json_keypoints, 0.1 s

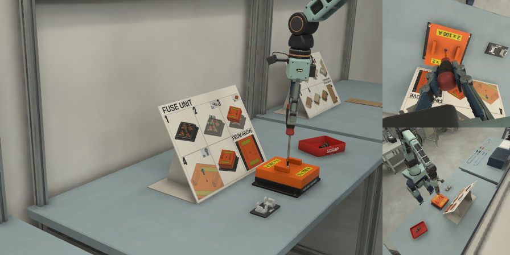R 455 -67 221, 4 1 -100, -49 87 -1, 28. Base. Camera -148 1289 610, 56 -78 -29, -81 -59 2
{"arm": {"points": [450.2, -68.9, 341.3, 466.9, -88.4, 221.6, 443.3, -46.4, 221.2]}, "base": [0.0, 0.0, 0.000]}

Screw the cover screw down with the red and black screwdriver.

{"arm": {"points": [448.5, -68.0, 347.7, 464.1, -82.2, 228.0, 441.2, -50.6, 227.6]}, "base": [0.1, 0.1, 0.000]}
